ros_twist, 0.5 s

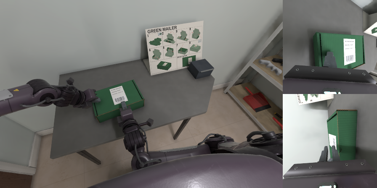R 471 -38 115, 97 1 -26, -26 -3 -97, 13. L 559 88 91, 36 -43 -83, -6 -89 44, 0. Base. Head -17 53. Camera 125 -22 650, 58 -18 -80, -30 -96 0

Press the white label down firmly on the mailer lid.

right_twist: {linear: {x: 0.117, y: -0.003, z: 0.006}, angular: {x: -0.10, y: 0.49, z: 0.36}}
right_gripper: {position: 0.000}
left_twist: {linear: {x: 0.001, y: -0.001, z: 0.000}, angular: {x: 0.00, y: 0.00, z: 0.00}}
left_gripper: {position: 0.001}
cmd_vel: {linear: {x: 0.000, y: 0.000}, angular: {z: 0.000}}
head: {pan: 0.00, tilt: 0.00}
